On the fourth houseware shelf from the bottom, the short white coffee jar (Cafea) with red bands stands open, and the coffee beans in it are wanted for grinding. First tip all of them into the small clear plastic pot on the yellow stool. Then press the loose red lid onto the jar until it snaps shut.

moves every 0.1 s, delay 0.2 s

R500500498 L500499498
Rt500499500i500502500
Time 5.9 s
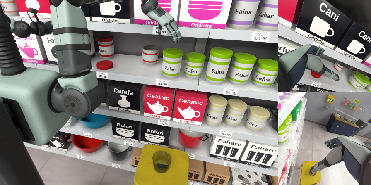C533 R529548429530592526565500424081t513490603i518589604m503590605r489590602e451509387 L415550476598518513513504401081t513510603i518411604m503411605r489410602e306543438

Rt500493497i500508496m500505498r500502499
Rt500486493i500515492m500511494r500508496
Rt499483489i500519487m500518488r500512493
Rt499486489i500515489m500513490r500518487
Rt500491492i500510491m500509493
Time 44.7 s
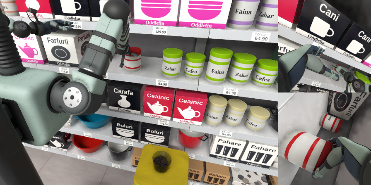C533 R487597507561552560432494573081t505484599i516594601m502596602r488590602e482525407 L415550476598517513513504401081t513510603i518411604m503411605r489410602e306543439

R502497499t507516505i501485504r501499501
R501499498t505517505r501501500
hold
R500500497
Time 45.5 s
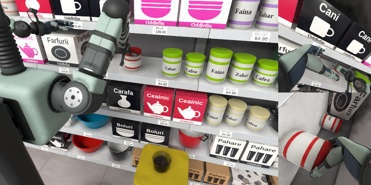C533 R488596507561553559432496574081t511482600i518593602m503595603r490590602e482524406 L416550476598518513513504401081t513510603i518411604m503411605r489410602e306543438

hold
Rt501517504m500485503
Rt500516505i500487504m500487503
Rt498506502i500495502m500495501
R501500499t500499500i500500499m500500499
Ri500501499m500501499r500501500
Rt501499499r500502499
Rt501499499i500501500m500500499
Rt498498498i500502499m500502498r500503498
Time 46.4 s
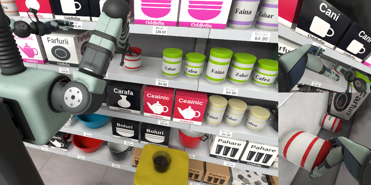C533 R488596507561553559432496574081t511481599i518595600m503597602r490591602e482524406 L415550476598518513513504401081t513510603i518411604m503411605r489410602e306543438

Rt505494496i500506496m500506496r500507496
R500499498t501491492i500509493m500509493r500510493
Rt501492492i500507495m500507495
Rt498497497i500505497r500507495
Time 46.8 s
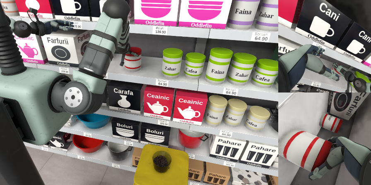C533 R488596507561553559432496574081t514475595i518600597m503602598r490597598e482524406 L416550476598518513513504401081t513510603i518411604m503411605r489410602e306543438

Rt499501501r500506496
Rt500500501i500503498m500503498r500507495
R499496498502500498500t500497497i500505496m500505496r500507494
R498493497505500495500m500504496
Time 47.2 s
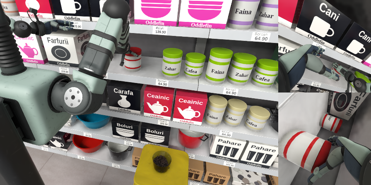C533 R488596507561553559432496574081t512472592i518605594m503606595r490605593e482524406 L416550476598518513513504401081t513510603i518411604m503411605r489410602e306543438

R500490499507500492500t500498497
R504488502508500490500
R511489509509500489500
R517493515508501489500
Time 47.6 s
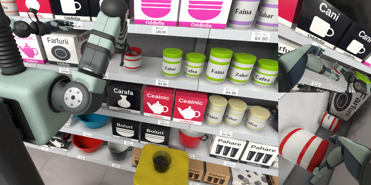C533 R488592508565541563432496573081t513469589i518610590m503610591r490611588e479523406 L415550476598518513513504401081t513510603i518411604m503411605r489410602e306543438

R521496519507501489500
R522496519507501490500
R520496516507501491500
R515496513506500492500
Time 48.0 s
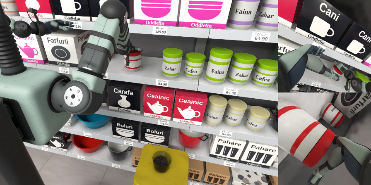C533 R495589515571525566432499573081t513469589i518610590m503610591r490611588e479526410 L416550476598518513513504401081t513510603i518411604m503411605r489410602e306543438

R509497508503500495500
R504498502
hold
hold
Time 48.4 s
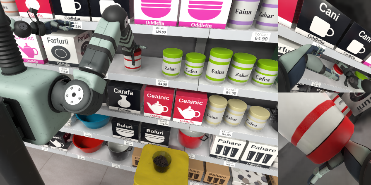C533 R501588520573514567432500573081t513469589i518610590m503610591r490611588e479531415 L416550476598518513513504401081t513510603i518411604m503411605r489410602e306543438

hold
R500501499
R501503500
R501504500501500500500
R500504499
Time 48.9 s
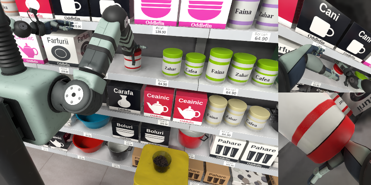C533 R501588520573514567432500573081t513469589i518610590m503610591r490611588e479532415 L416550476598518513513504401081t513510603i518411604m503411605r489410602e306543438

R500504498
R500504498
R500504498
R500505499
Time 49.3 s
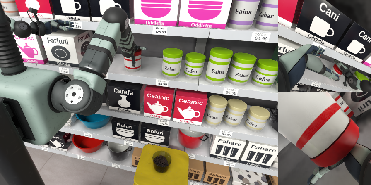C533 R501590520573514567432500573081t513469589i518610590m503610591r490611588e479533416 L416550476598518513513504401081t513510603i518411604m503411605r489410602e306543438

R500499499
Ri500500499
hold
hold
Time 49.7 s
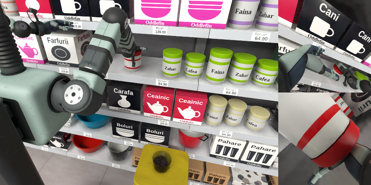C533 R501590520573514567432500573081t512469589i518610590m503610591r490611588e479533416 L415550476598518513513504401081t513510603i518411604m503411605r489410602e306543438

hold
Rt501499500
R501501499
R501505499
R500509498t499500500
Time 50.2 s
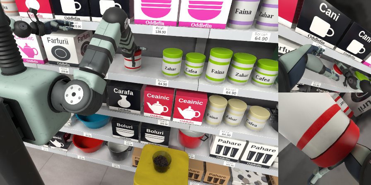C533 R501590520573514567432500573081t513468589i518610589m503610591r490611588e479533416 L416550476598518513513504401081t513510603i518411604m503411605r489410602e306543438

R500513498
R500516499i500500501
R501519499t502500500
R501521499t503500500
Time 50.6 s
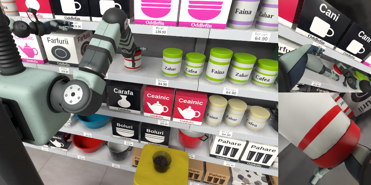C533 R501591520573514567432499573081t510469589i517610589m503610591r490611588e479533417 L415550476598517513513504401081t513510603i518411604m503411605r489410602e306543438

Rt504500500
Rt506500500
Rt507500500
hold
